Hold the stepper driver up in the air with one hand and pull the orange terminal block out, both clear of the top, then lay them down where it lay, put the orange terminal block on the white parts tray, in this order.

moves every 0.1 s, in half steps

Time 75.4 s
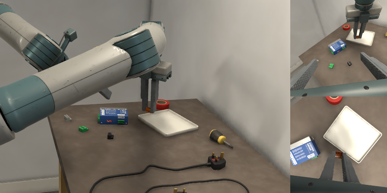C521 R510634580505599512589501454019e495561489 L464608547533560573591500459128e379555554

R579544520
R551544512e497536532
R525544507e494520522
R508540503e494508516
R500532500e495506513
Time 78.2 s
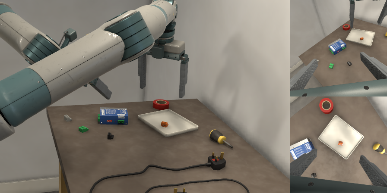C521 R520616578507599513589500454128e490551488 L464608547533560573591500459128e379555554

hold
hold
R497498497
hold
hold
hold
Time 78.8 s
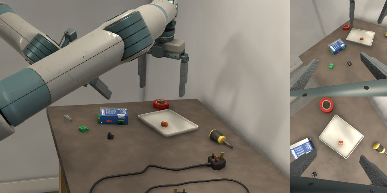C521 R519615578506599512589500454128e490551488 L464608547533560573591500459128e379555554

hold
hold
hold
hold
hold
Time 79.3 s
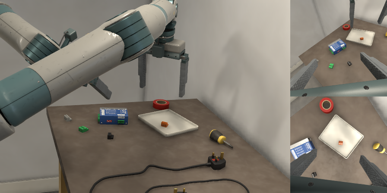C521 R519615578506599512589500454128e490551488 L464608547533560573591500459128e379555554

hold
hold
hold
hold
hold
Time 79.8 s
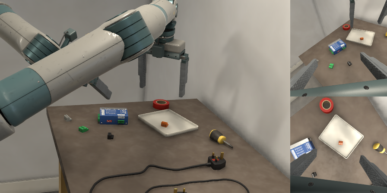C521 R519615578506599512589500454128e490551488 L464608547533560573591500459128e379555554

done
